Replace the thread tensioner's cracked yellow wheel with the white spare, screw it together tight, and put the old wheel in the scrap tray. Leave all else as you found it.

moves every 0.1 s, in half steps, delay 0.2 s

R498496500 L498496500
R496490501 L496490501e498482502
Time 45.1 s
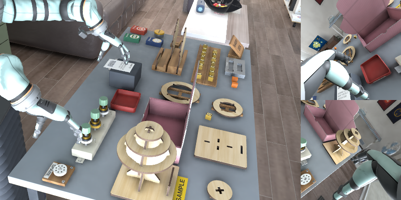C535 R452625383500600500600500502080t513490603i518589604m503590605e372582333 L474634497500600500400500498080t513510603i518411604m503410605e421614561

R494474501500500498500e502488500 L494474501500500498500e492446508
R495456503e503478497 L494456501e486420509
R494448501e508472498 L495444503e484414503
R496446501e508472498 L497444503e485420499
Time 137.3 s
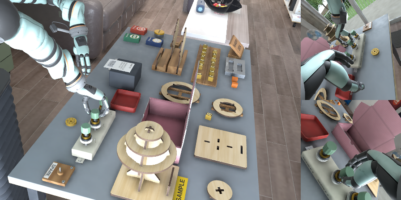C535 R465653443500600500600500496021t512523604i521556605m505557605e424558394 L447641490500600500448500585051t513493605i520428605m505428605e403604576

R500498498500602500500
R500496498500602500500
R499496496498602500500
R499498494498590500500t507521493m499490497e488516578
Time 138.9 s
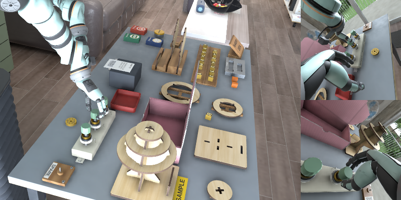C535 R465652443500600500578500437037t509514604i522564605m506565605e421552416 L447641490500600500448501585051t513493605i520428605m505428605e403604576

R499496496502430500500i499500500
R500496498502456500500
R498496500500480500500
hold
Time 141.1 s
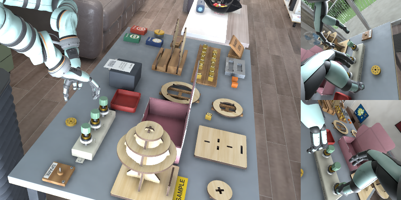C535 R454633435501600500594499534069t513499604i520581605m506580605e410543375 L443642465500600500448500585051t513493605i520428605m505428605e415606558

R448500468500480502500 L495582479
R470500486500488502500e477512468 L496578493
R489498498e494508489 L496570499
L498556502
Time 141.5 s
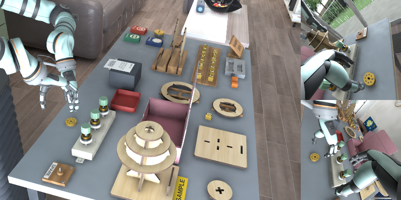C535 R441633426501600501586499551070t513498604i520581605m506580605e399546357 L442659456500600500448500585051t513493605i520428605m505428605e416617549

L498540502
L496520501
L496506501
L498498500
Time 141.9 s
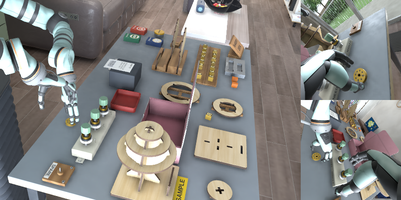C535 R441633426500600500585500552070t513498604i520581605m506580605e398547356 L442670456500600500448500585051t513493605i520428605m505428605e412625548

hold
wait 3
R497498503
hold
hold
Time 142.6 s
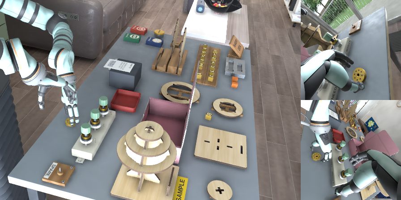C535 R441633426500600500586500552070t513498604i520581605m506580605e398547356 L442671456500600500448500585051t513493605i520428605m505428605e412626548

hold
L498508502t500498500i500501500m500501500
L498518502t500493499i500504500m500503499
L498516502t500495500i500505500m500505500
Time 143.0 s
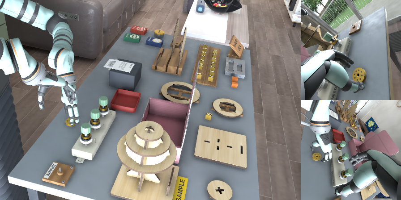C535 R441633426500600500586500552070t513498604i520581605m506580605e398547356 L442671456500600500448500585051t513493605i520428605m505428605e412626548

L498512502t500495500i500505500m500505500
L498506500500498500500t499496500i500505500m500505500
L498500500500496500500i500505500m500505500
L498496500500494500500t500496500i500505500m500505500
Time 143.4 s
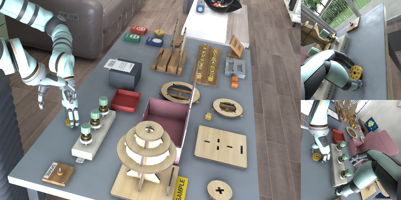C535 R441633426500600500586500552070t513498604i520581605m506580605e398547356 L442675456500600500448500585040t513487604i520434605m505433605e411628548

L498496500500494500500i500505500m500505500
L498498502500496500500t500501500i500502500m500505500
L498498502500496500500t500498500m500501500
L498498500500494500500t501491498i500503499m500502499
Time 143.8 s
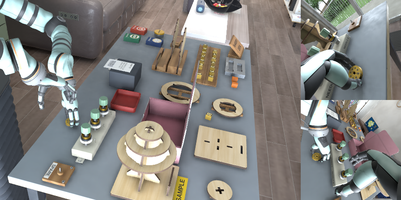C535 R441633426500600500586500552070t513498604i520581605m506580605e398547356 L442675456500600500444500583033t513485604i520438605m505438605e410629547

L496494501500494500500t501484497i499506499m500504498
L497476503t501484497m500506498
L499454504i499508499m500507498
L501434514
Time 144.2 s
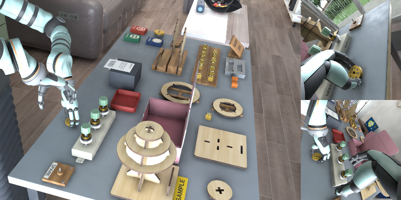C535 R441633426500600500586500552070t513498604i520581605m506580605e398547356 L442674456499600500441500581031t513483604i520438605m505438605e410629547

L503422530
L503422553i499508498
R498496502 L506426572
L506434583
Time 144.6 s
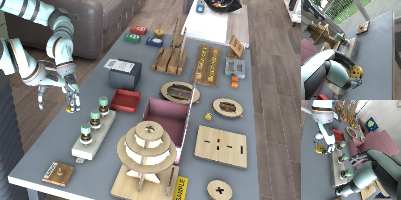C535 R441633426500600501585500552070t513498604i520581605m506580605e398547356 L443660461500600500441500581031t513482604i520439605m505439605e413622551

L507436587
L507438589
L509440588
L508442584
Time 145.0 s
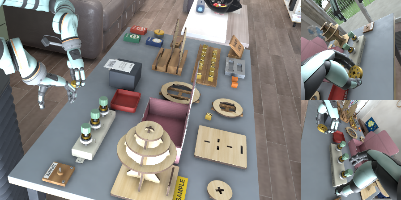C535 R441633426500600500585500552070t513498604i520581605m506580605e398547356 L445645479500600500441500581031t513483604i520439605m505439605e409610566

L507444580
L507452568
L503462553
L500478529
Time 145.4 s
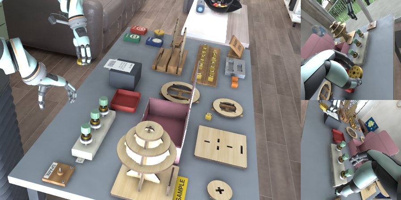C535 R441633426500600500585500552070t513498604i520581605m506580605e398547356 L447633497500600500441500581031t513483604i520439605m505439605e400598579

L500490510
hold
L500498498
hold
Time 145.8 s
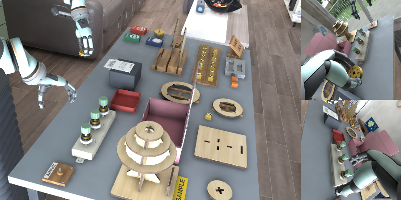C535 R441633426500600500586500552070t513498604i520581605m506580605e398547356 L447630503500600500441500581031t513483604i520439605m505439605e395594583

hold
L496472499
L498446498500498498500
L500426500500488500500
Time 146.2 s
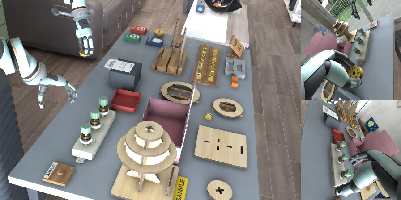C535 R441633426500600500586500552070t513498604i520581605m506580605e398547356 L447629503499600500441500581031t513483604i520439605m505439605e396594583

L504416499500476500500
L521414491500468500500
L542422487500466500500
L563444480500466500500
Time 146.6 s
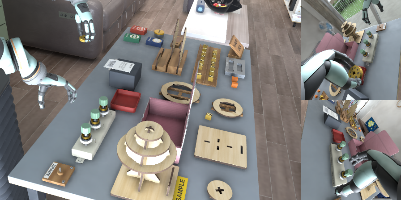C535 R441633426500600500586500552070t513498604i520581605m506580605e398547356 L449613502500600500432500573031t513483604i520439605m505439605e397585583

L581464476500464500500
L589482474500464498500
L589492474502464498500
L583496478502466498500
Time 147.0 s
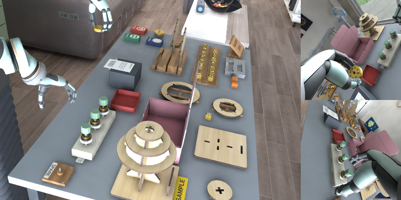C535 R441633426500600500586500552070t513498604i520581605m506580605e398547356 L464602498499600500415499552031t513483604i520439605m505439605e406577574

L577498479501468496500
L566500482499472496500
L552500485500480498500
L529500492502490498500
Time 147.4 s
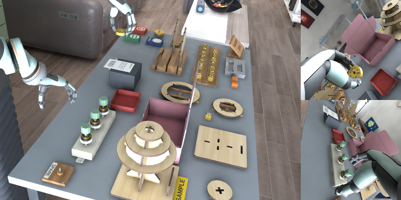C535 R441633426500600500586500552070t513498604i520581605m506580605e398547356 L483602493499600500404499529031t513483604i520439605m505439605e416575560

L508500498502496498500
hold
hold
hold
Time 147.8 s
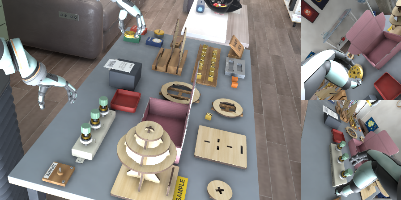C535 R441633426500600500586500552070t513498604i520581605m506580605e398547356 L488602491500600500402499522031t513483604i520439605m505439605e420574553

hold
L498524500
L498552500
L496572501
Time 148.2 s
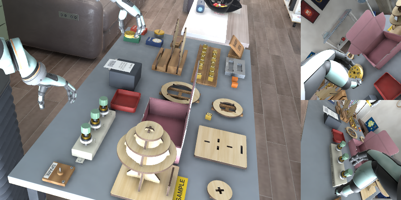C535 R441633426500600500586500552070t513498604i520581605m506580605e398547356 L488603491500600500402500522031t513483604i520439605m505439605e420575553

L496584501
L498590500
L498594500
L496596501
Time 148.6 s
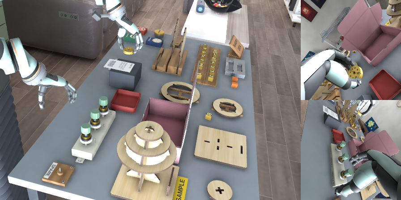C535 R441633426500600500586500552070t513498604i520581605m506580605e398547356 L488620491500600501402500522031t513483604i520439605m505439605e420583555

L496596501
L498596500
L498594500
L496594501
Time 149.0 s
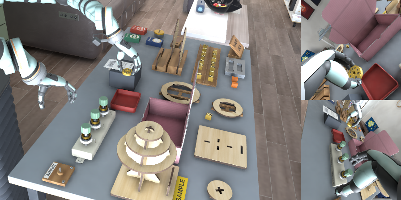C535 R441633426500600500586500552070t513498604i520581605m506580605e398547356 L488642491500600501402500522031t513483604i520439605m505439605e419595555

L496590501
L498578502
L498566500
L496550501
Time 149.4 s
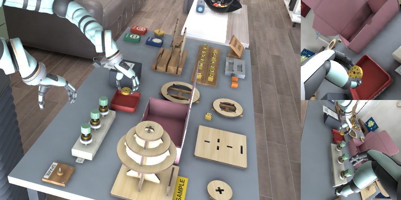C535 R441633426500600500586500552070t513498604i520581605m506580605e398547356 L488663491500600500402499522031t513483604i520439605m505439605e418607553

L496532501t500489498i499506499m500505499
L498516500500498498500t500496500i500502500m500502500
L498502500500496498500t500501500i500499500m500499500
L498496500500494500500t500501500i500499500m500499500
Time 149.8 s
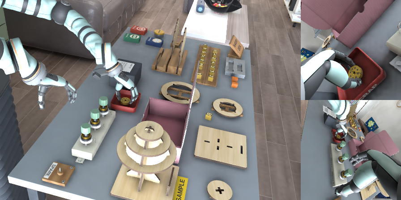C535 R441633426500600500586500552070t513498604i520581605m506580605e398547356 L488674491500600500402500522031t512483604i520439605m505439605e416614551

L498498500498494500500t500502500i500498500m500498500
L498498500500494500500t500502500i500498500m500497500
L498492500i500498500
L498472500500498500500t501508500i500492500m500491500
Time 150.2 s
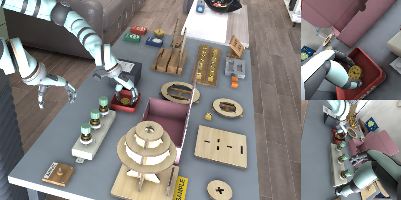C535 R441633426500600500586500552070t513498604i520581605m506580605e398547356 L488674491500600500402500518035t512485604i520437605m505437605e416615551

L498446500t501512500i500487500m500488500
L498422500t500515500i500485500m500486500
L496408501
L498400500e510444510
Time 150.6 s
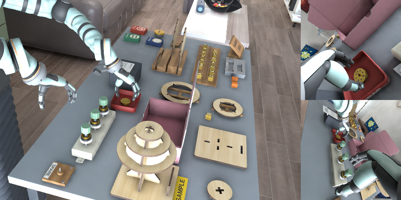C535 R441633426500600500585500552070t513498604i520581605m506580605e398547356 L488666491500600500401500516054t513494605i520427606m505427605e417612551

L498402500t500502500
L498414500
L498432500
L498460500
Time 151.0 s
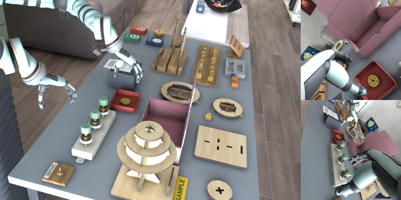C535 R441633426500600500586500552070t513498604i520581605m506580605e398547356 L488645491500600500401500516070t512502605i520420605m505420605e419601554

hold
hold
hold
hold
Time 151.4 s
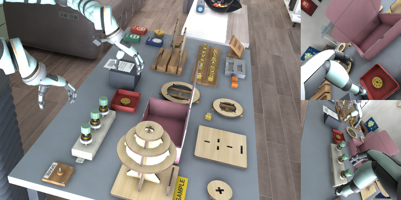C535 R441633426500600500586500552070t513498604i520581605m506580605e398547356 L488639491500600500401500516070t512502605i520420605m505420605e419596555

hold
hold
hold
hold
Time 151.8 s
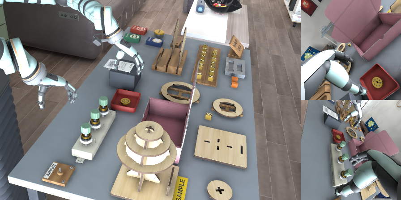C535 R441633426500600500586500552070t513498604i520581605m506580605e398547356 L488639491500600500401500516070t512502605i520420605m505420605e419596555

hold
hold
hold
hold
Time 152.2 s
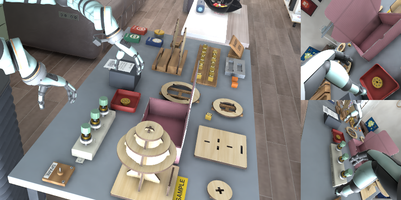C535 R441633426500600500586500552070t513498604i520581605m506580605e398547356 L488639491500600500401500516070t512502605i520420605m505420605e419596555

done
